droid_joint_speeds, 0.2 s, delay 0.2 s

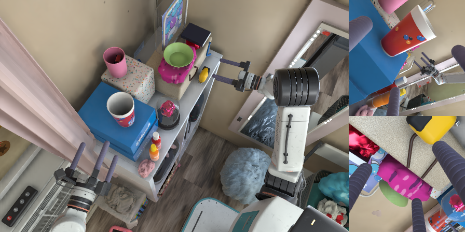R joints 155 19 -64 127 142 -102 -29, 476 -588 116, 98 7 -18, -18 0 -98, 91. L joints 117 49 74 100 9 -31 0, 658 -10 295, 26 -96 -11, -37 -20 91, 116. Torso joints 824. Camera 375 87 1094, 16 -36 -92, -88 -48 4

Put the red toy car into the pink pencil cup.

[-0.08, 0.04, 0.07, -0.04, 0.03, 0.07, -0.06, 0.21, 0.00, 0.00, 0.00, 0.00, 0.00, 0.00, 0.00, 0.00, 0.000]
